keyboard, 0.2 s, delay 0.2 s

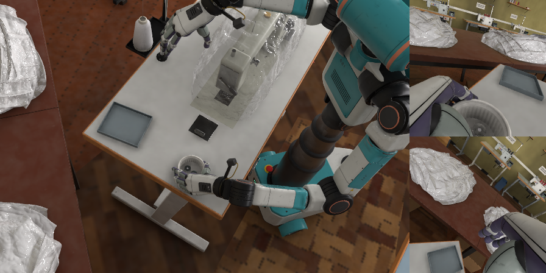R 64 912 763, 0 100 0, -95 0 -31, 93, tips 15 -10 122, 21 103 119, 4 105 123, -13 105 119, -28 102 98. L 112 1307 593, -23 62 75, 95 0 30, 83, tips 15 3 123, 21 -99 121, 4 -92 123, -13 -92 120, -28 -91 103. Camera 1340, 11 87 48, 99 -12 0

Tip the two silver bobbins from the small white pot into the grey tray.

L> a8 r19 w5 k6 e2 j3 x16
